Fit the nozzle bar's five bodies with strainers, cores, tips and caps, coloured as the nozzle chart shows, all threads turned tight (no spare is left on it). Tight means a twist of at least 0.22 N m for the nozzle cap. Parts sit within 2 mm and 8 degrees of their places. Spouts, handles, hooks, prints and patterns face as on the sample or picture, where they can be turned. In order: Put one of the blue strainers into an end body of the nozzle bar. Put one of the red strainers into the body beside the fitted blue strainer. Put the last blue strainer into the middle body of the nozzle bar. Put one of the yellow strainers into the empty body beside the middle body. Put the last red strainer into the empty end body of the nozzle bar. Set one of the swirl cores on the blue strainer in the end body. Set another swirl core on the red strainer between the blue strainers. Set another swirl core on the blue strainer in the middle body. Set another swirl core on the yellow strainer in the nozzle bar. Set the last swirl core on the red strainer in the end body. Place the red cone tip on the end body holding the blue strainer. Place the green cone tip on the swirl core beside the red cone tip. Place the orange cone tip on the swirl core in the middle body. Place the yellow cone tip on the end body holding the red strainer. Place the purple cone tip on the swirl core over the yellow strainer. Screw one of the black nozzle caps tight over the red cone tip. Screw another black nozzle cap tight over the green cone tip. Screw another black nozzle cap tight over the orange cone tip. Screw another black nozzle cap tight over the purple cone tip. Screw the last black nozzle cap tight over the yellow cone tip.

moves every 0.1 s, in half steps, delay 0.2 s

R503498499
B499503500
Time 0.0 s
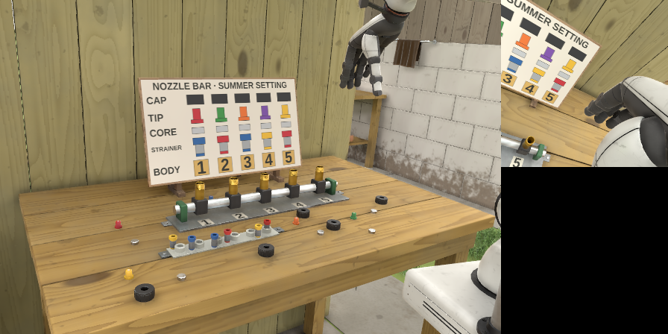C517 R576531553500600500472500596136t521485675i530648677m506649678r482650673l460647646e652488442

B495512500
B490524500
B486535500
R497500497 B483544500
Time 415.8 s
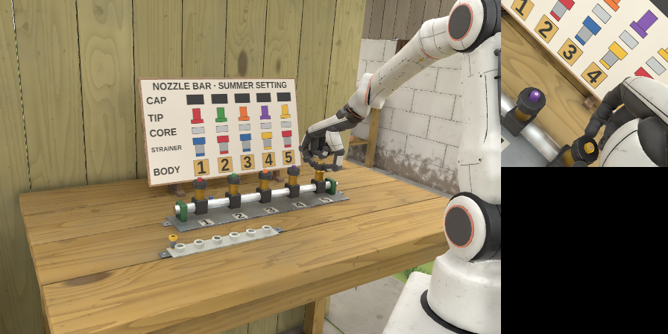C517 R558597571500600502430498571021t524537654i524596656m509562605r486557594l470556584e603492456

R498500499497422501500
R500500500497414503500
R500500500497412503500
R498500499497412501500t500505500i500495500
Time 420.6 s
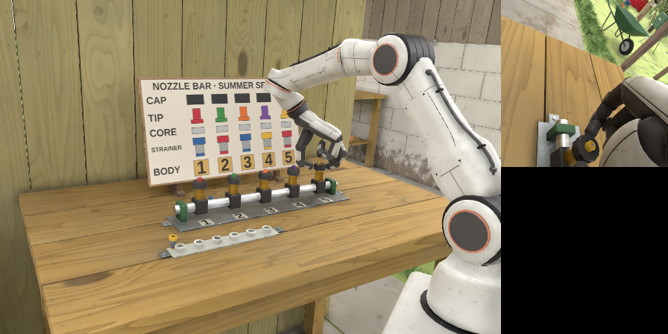C517 R558598570503600500600497503022t523536654i524596656m509564589r485561580l469559572e577510478

R503494497502414501500m500497511r501497509l500497508
R503494499502410501500m500499510r500499506
R503496499502410501500m500500506r500500504l500500504
R503498499502410501500m500501504r499500503l501500502
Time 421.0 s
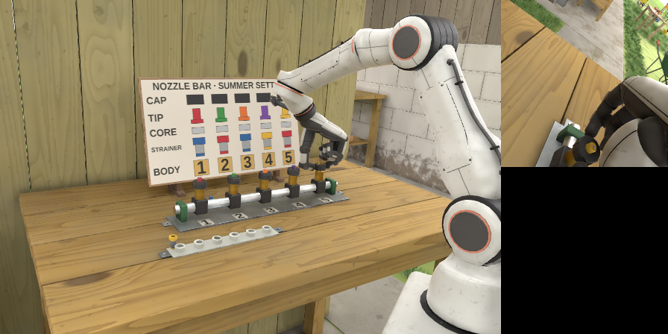C517 R558598570502600500586498550021t523536654i524596656m509561600r487557587l469557579e582501469

R503496499504410502500l501500502
R503496499504418502500r500500503l501500502
R501496498501428503500r500500503l501500502
R501496498501436503500r500500503
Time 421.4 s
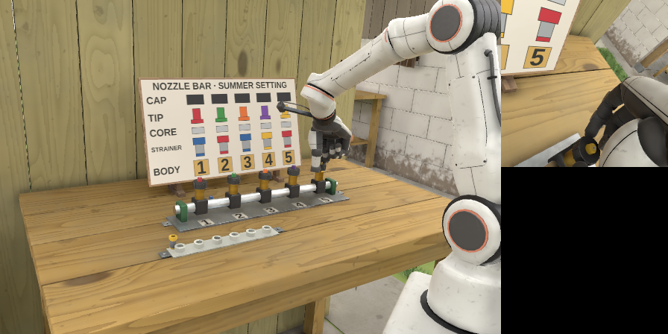C517 R558598570502600502536498593022t524536654i524596656m509562605r486557590l469556582e594493455

R502496501503450503500l501499501
R502496501501458503500l500499501
R503496499501462503500
R504496500501466503500m500500501
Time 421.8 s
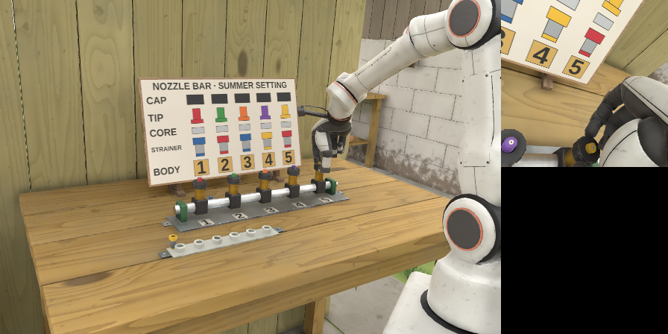C517 R558598570501600502489498599022t524536654i524596656m509562605r486557594l470556584e600490449

R504498500501468503500
R500498500499468502500
R500498500499468502500
R500498500499468502500
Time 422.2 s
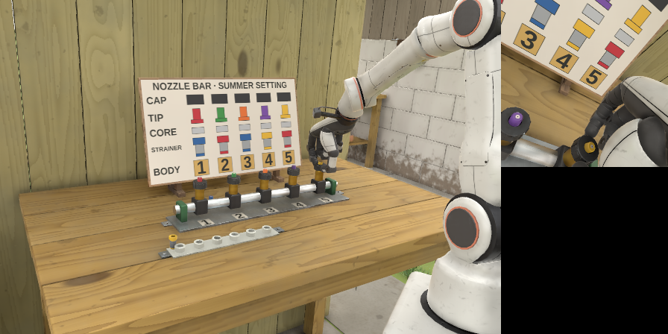C517 R558598571500600503467498594022t524536654i524596656m509562606r486557594l469555585e602490449

R500500500499464502500
R500498500499460502500
R500498500501458503500
R500498500501452503500
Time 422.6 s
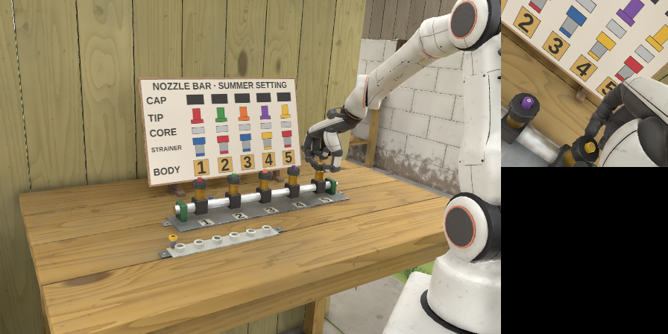C517 R558598571500600502440498580022t524536654i524596656m509562606r486557594l469555585e603491454

R500498500499446502500
R500498500497438501500
R500500500497426501500
R498500499497418501500
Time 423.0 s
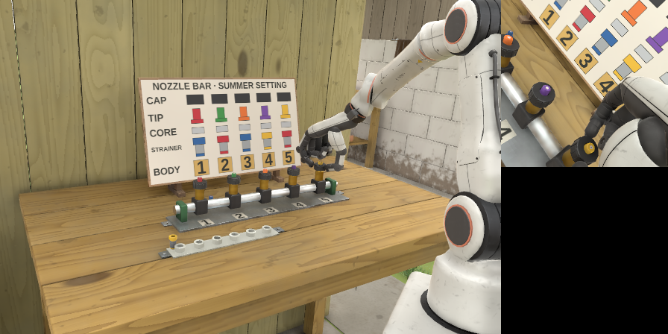C517 R558598571499600502413498550022t524536654i524596656m509562606r486557594l469555585e604494463

R500500500497414501500
R498500499496410500500t501503500i500498500
R499500497496412500500t501505500i500496500
R499500497496414500500i500495500
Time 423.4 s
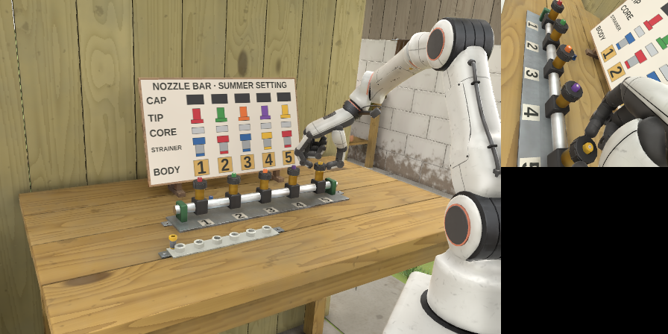C517 R557598571498600502400498495022t524536654i524596656m509562606r486557594l469555585e603501476

R499500497496436498500t499499500i500495500
R499502497494472498500t499498500i500500501
R502500496494516498500t500501499i501498499m500500499r500500499l501500499
R503500497496556498500t501506498i501495497m500499495r500500496l501501496
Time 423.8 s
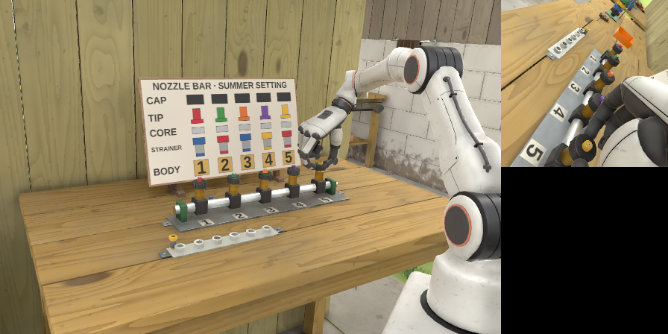C517 R557598571497600500417497444017t524539654i524592657m509562606r486557594l469555585e599515492

R504496495500580500500t501508498i501493497
R504496495502590501500m500500495r500500496l501501496
R504494495502592501500t502508498i501493498m500500495r500500496l501501496
R502494494502590501500r500500496
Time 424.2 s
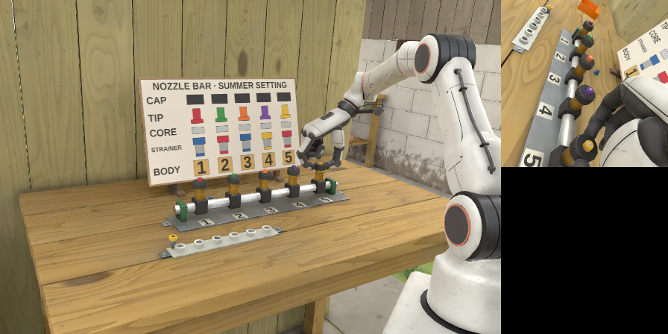C517 R557598571498600499400498492015t523540654i525590655m509561601r486557590l470556581e602505481

R502496494504588500500m500500496r500501496l500501497
R501496492504580500500m500500496r500501496l500501497
R499496491504570500500m500500496r500501496l500501497
R499496493503562499500m500500496r500501496l500501497
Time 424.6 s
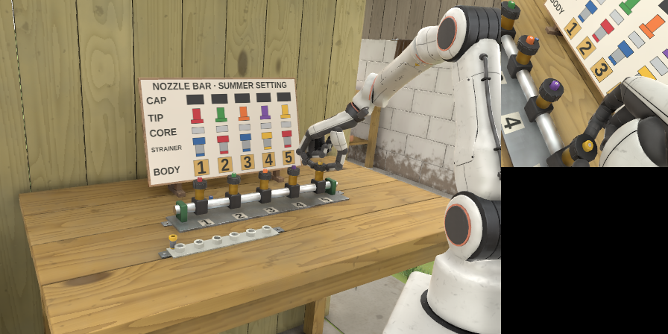C517 R558598572498600500412498548015t523540654i525590656m509562596r486557585l470558577e604496467

R499496493503552499500m500501496l500501497
R498496495503546499500r499502498
R498496495503540497500
R496496494503536497500m500502499r499502499
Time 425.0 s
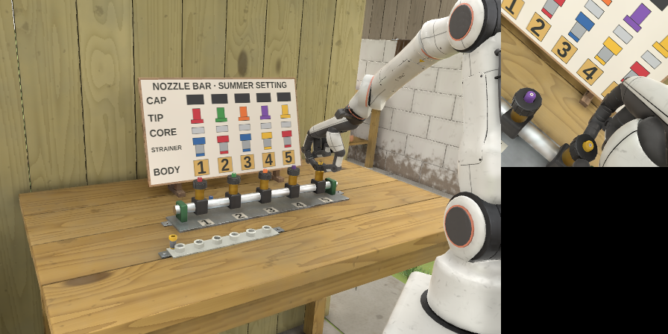C517 R559598571498600501445498583015t523540654i525590656m509563590r486559581l469559573e603491454

R495496496501534498500
R497496497501532498500
R497496497501532498500
R495496496503534499500
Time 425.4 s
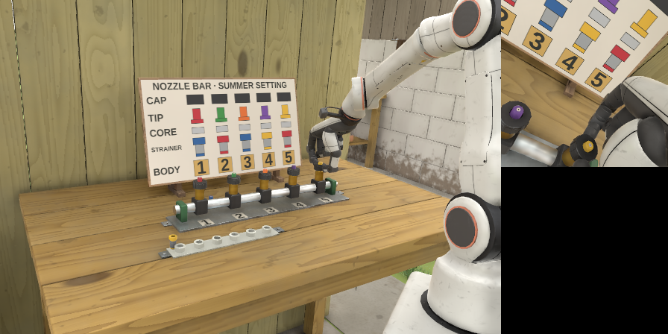C517 R559598571499600502468498595016t523540654i525590656m509564589r486560580l469559572e602490450

R494496498503534499500
R494496498501538498500
R494496498501542498500
R494496498501550498500
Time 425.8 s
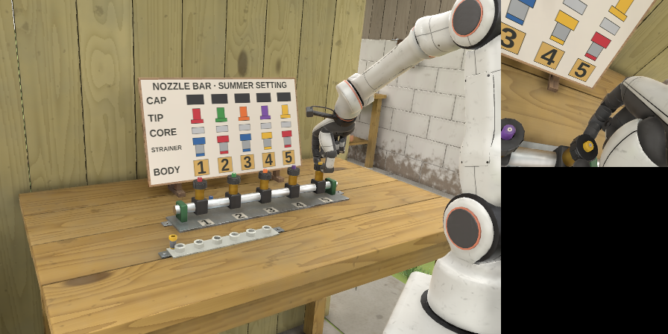C517 R559598570499600502493498600016t522540654i525590656m509564589r486560580l469559572e600490449

R494496498501562498500
R494496499501570498500
R494496499502580496500
R494496499500588496500
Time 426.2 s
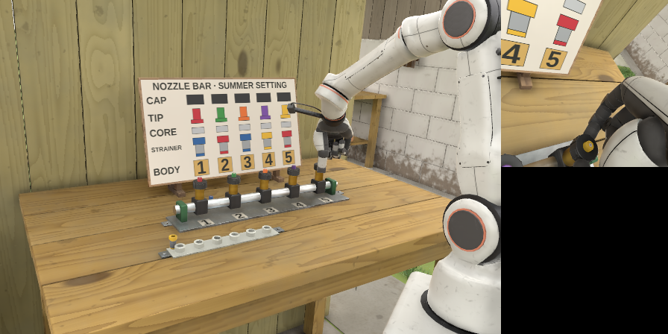C517 R559598570500600502537498593016t522540654i525590656m509564589r486560580l469559572e596492453

R494496499499592497500
R493496501499592497500
R493496501499590497500
R495496502499590497500t504508497r500501499
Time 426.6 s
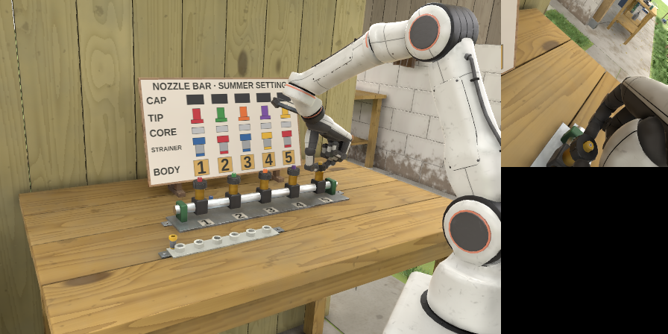C517 R559598569501600502583498556016t522540654i525590656m509564589r486560580l469559572e587497462

R495498502498568499500t502504499i501497499
R497498503498532499500t500499500i500499500r500499500
Rt500498500i500500499r500499500
Rt500497500i500500499
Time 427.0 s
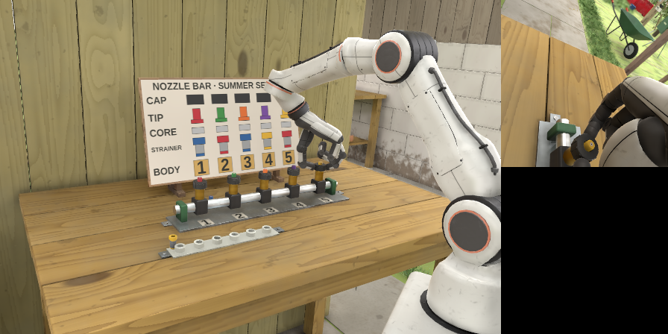C517 R558598569502600500600497503016t523541654i524592657m509564589r486560580l469559572e577509478

Rt499497500i500501499
Rt499496500i500502500
Rt500498500
R503496499500476500500t500499500
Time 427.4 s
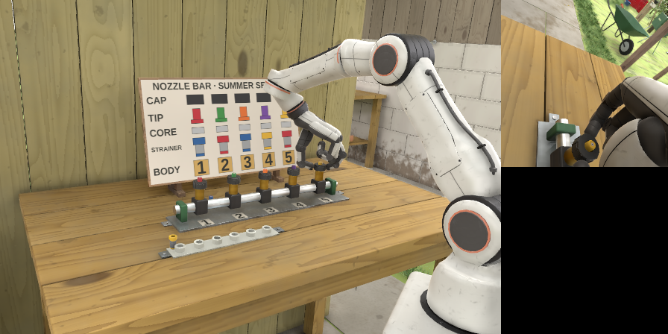C517 R558598570503600500600497503021t522537654i524595656m509564589r486560580l469559572e577510479

R504496500500440500500
R505496498502418501500
R503496499502410501500t501500500i500501500m500498507r500499506l500498505
R501496498502410501500m500497510r501499505
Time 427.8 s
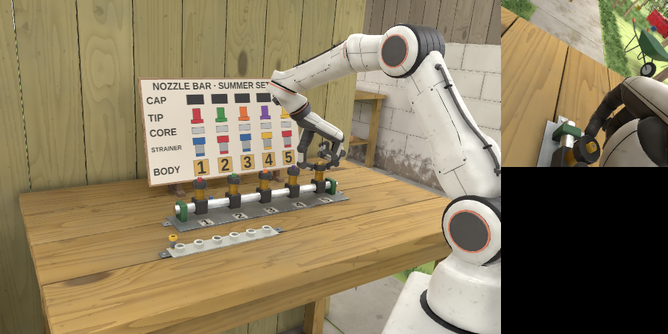C517 R558598570503600500595497532023t522536654i524595657m509564589r486560580l469559572e579505474

R503496499502410501500m500497511r501498510l500497508
R503496499504410502500m500500508r500499507l501499505
R503496499503418503500t501501501m500501506r499499506l501501504
R503496499501428503500r499500503l501500502
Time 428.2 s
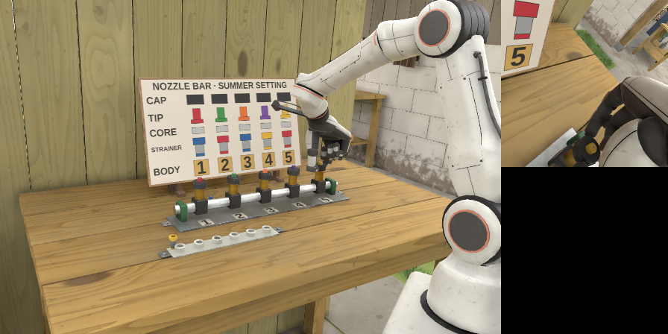C517 R558598570503600501553498585022t523536654i524596657m509561600r487558588l469556579e590495459

R503496499501436503500t501501500m500500502r500500503l500500502
R501496498503446503500r500500502l501499503
R503496499503456503500m500500501
R502496501501462503500
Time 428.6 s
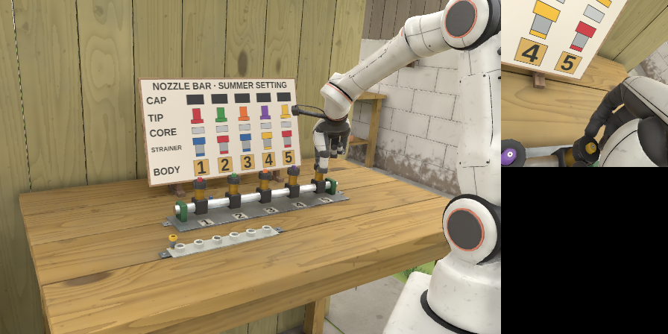C517 R558598570501600502503498600021t524537655i524596657m509562605r486557593l469556583e599491450

R502498501499466502500
R502498501499468502500
R502498501501468503500
R503498499501468503500
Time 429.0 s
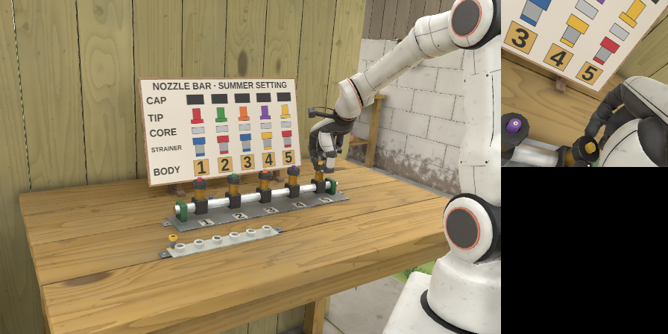C517 R558598571500600502472498596021t524537654i524596657m509562605r486557594l470556584e601490450

R501498498499468502500
R500498500499466502500
R500498500499462502500
R500498500499460502500
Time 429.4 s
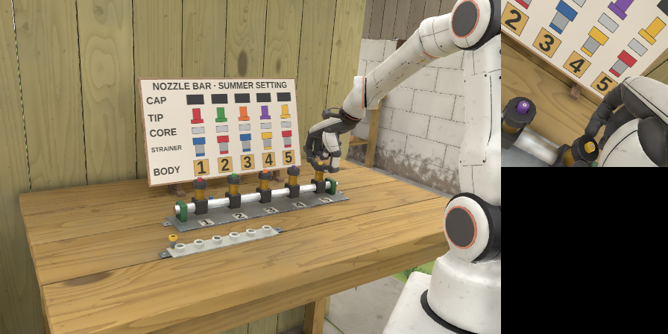C517 R558598571500600502452498588021t524537654i524596657m509562605r486557594l470556584e602491451

R500498500499454502500
R498496499501446503500
R500498500499440502500
R500500500497430501500
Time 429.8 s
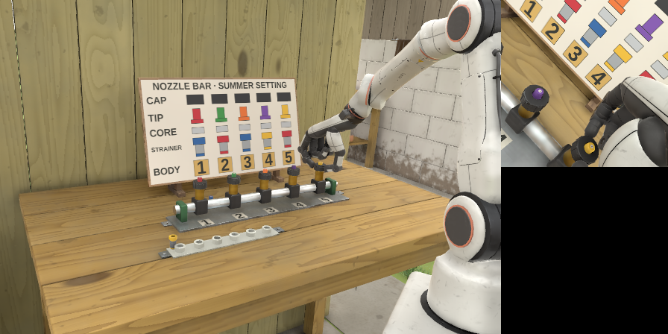C517 R558598571500600502426498567021t524537654i524596657m509562605r486557594l470556584e603492457

R500500500497420501500
R500500500497416503500
R498500499497412501500i500499500
R498500499497412501500t500505500i500495500
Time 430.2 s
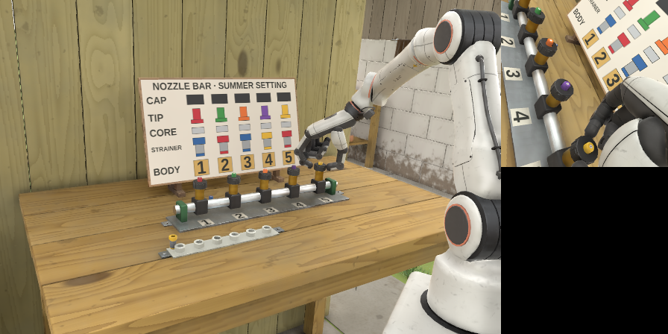C517 R558598571498600502401498517021t524537654i524596657m509562605r486557594l470556584e603498470

R499500497496412500500
R499500497494426498500i500495500
R497500497494460498500t499498500i500498500
R499500497496500498500t500500499i501497498m500500499r500500499l500500499
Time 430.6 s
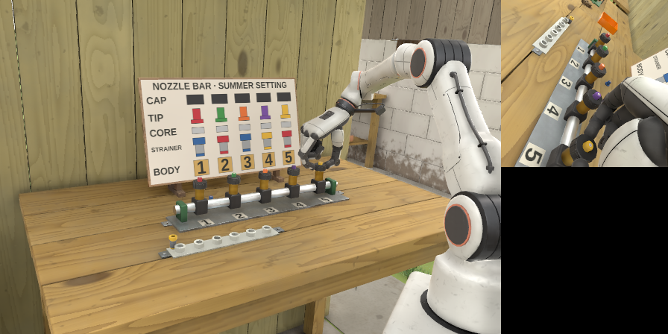C517 R557598571497600500415497448016t524540655i524593657m509562605r486557594l470556585e599514492

R502500496498544499500t500504498i501495497m500500495r500500496l500500496
R503498497498576499500t501508498i501493497
R506496496500588500500m500500495r500500496l501501496
R504496495502590501500t502509498i501493498m500500496r500500496l501501496
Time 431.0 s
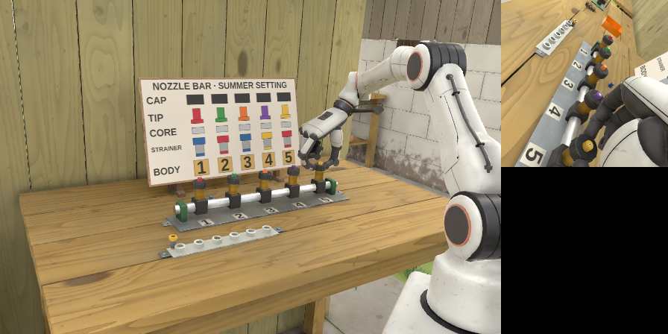C517 R557598571498600499407497463016t523539654i525590655m509562602r486557592l470556582e600513491

R502496494503590499500m500500496r500500496
R502496494503590499500m500500496r500501496l500501497
R502496494504582500500m500500496r500501496l500501497
R501496494504572500500t502509497m500500496r500501496l500501497
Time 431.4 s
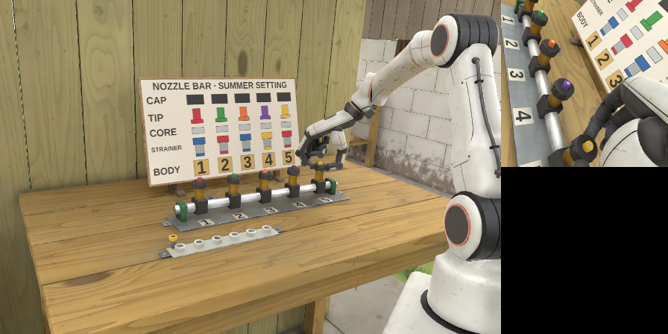C517 R558598571498600499407499538015t523540655i525590656m509562596r486557586l470557577e603497468

R501498494504564500500m500500496r499501496l500501497
R499498493504554500500m500501496r499501497l500501497
R498498495503548499500
R498498495501542498500t503508497m500501498r500502498
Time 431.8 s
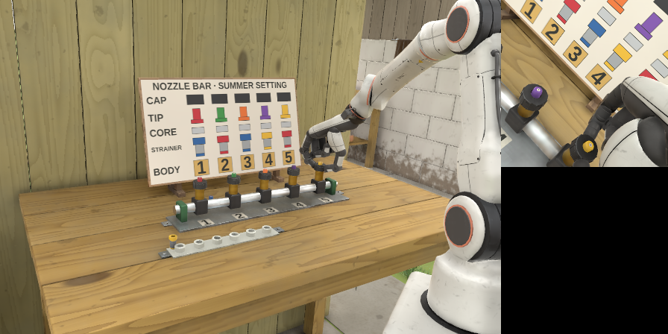C517 R559598571498600501432498574015t523540654i525590656m509562592r486558582l469559574e603493458

R498496495503536497500
R498498495503534497500
R497498497501532498500
R497498497501532498500
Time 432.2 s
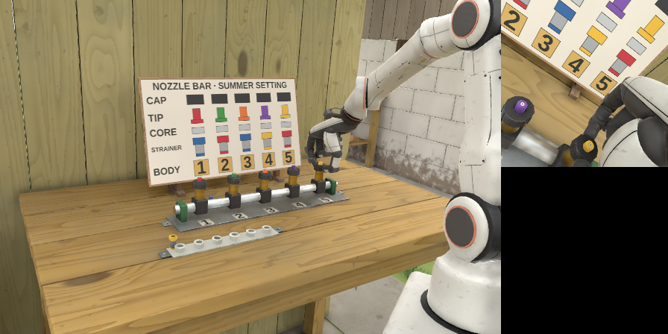C517 R559598571499600502458497590015t523540654i525590656m509564589r486560580l469559572e603491452

R497498497501532498500
R496498498501534498500
R496498498501538498500
R494496498501540498500
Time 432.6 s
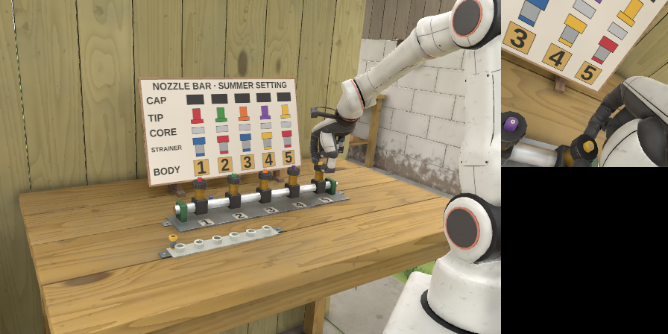C517 R559598571499600502481498598015t523540654i525590656m509564589r486560580l469559572e601490449

R494498498501546498500
R494498498501556498500
R494496498502564496500
R494496499502576496500
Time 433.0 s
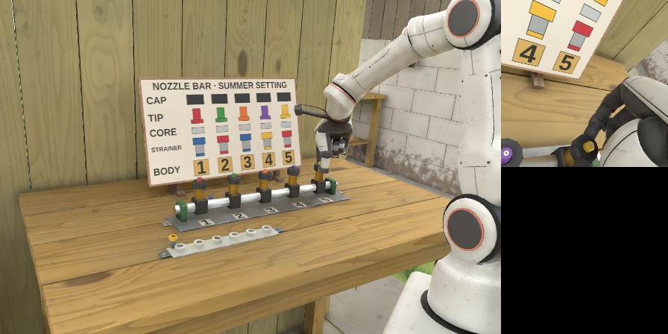C517 R559598570499600502513498599015t523540654i525590656m509564589r486560580l469559572e599490450

R494496499499584497500
R494498499499590497500
R494498499499590497500
R494498499499590497500
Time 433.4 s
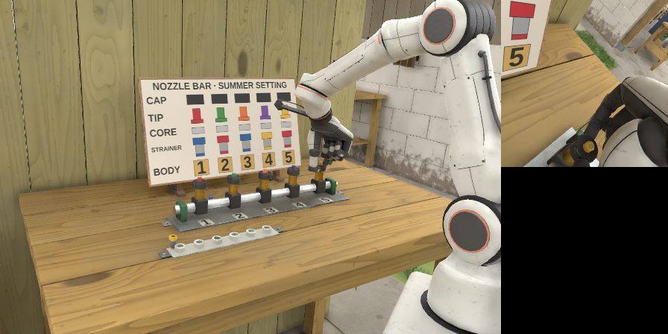C517 R559598570500600502567498575015t523540654i525590656m509564589r486560580l469559572e591494457

R496498500499592497500
R495498502496580498500t503505498i501495498
R497498503496546498500t500501500i500499500
R499498502498516499500t500499500i500500499
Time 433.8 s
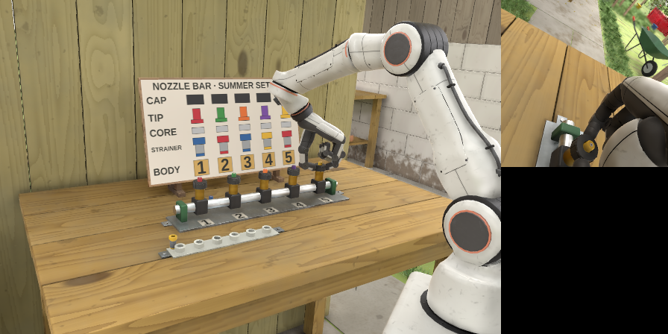C517 R558598569502600501599498510015t523541654i524591656m509564589r486560580l469559572e578508476

Rt499498501i500501500
Rt500497500
Rt500496500i500501500
R501498498i500502500
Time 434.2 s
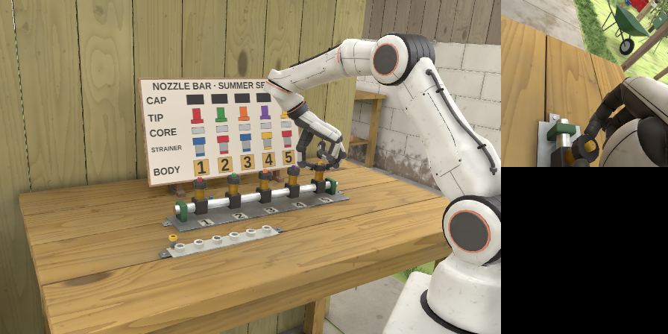C517 R558598570502600500600498503018t523539654i524594657m509564589r486560580l469559572e577510478

Ri500502499
R501498498500490500500
R503498499500456500500i500501500m500499504r500499502l500499502
R504496500500424500500m500499508r500496505l501496504
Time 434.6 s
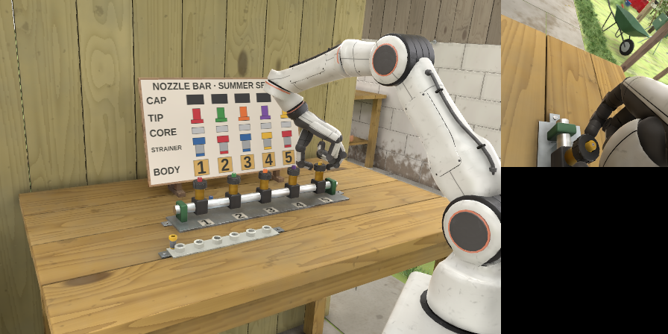C517 R558598570503600500600497504022t523536654i524595656m509564589r486560580l469559572e577510479

R503494497502412501500t501501500m500499508r500498508l501497507
R503496499502410501500m499500509r500499506l501499505
R503496499502408501500m499500508r500500504l500500503
R503496499504408502500r500500503l500500502
